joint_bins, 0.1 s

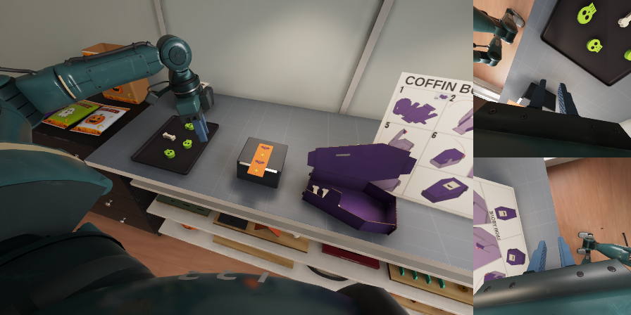R joints 98 49 -89 87 86 -105 -67, 507 -326 1013, -3 -19 -98, -97 -22 7, 24. L joints 75 74 -71 105 94 -88 -27, 433 353 956, 7 -18 -98, 84 54 -4, 25. Torso joints 373. Base. Head 31 45. Camera 99 42 1304, 61 37 -70, 52 -85 0

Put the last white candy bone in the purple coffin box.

128 128 128 128 128 128 128 56 130 131 123 111 133 129 90 58 128 128 128 128 128 128
